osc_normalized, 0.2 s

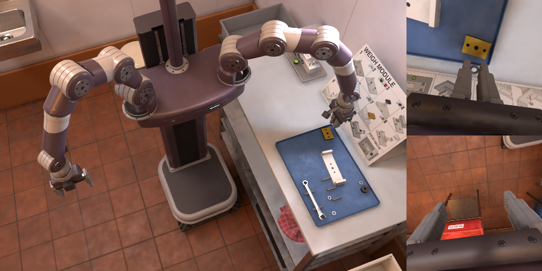R 239 -498 243, 0 0 -100, 0 100 0, 94. L 297 557 95, 0 -1 -100, -100 5 0, 14. Base. Camera 909 -224 1496, -48 15 -87, 37 93 -4

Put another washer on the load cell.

[-0.002, 0.000, 0.000, 0.000, 0.000, 0.000, -1.00, -0.293, 0.048, 0.043, 0.000, 0.000, 0.000, 0.73, 0.000, 0.000, 0.000]
